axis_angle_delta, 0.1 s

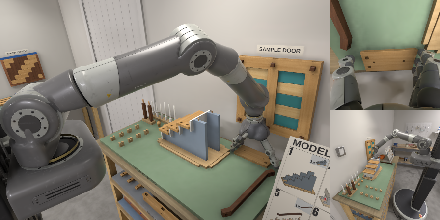R 777 -35 47, 12 2 -99, -7 100 1, 152, tips 0 -96 174, 30 95 176, 0 95 176, -30 94 176. Base. Camera 93 -557 647, 43 81 -41, 86 -50 -11

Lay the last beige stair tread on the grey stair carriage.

position: 0.1 -0.5 0.0; thumb: 0.0 0.0 0.0; index: 0.0 0.0 0.0; middle: 0.0 0.0 0.0; ring: 0.0 -0.1 0.0
